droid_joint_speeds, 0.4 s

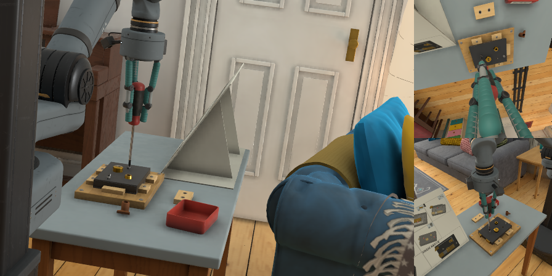R joints 17 -11 43 63 -26 88 27, 662 -91 173, 0 0 -100, -86 -51 0, 28. Torso joints 676. Camera -883 -416 529, 97 9 -24, 13 -98 12

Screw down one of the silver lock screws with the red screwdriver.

[0.15, -0.21, 0.04, -0.08, -0.03, 0.06, -2.22, 1.00, 0.000]
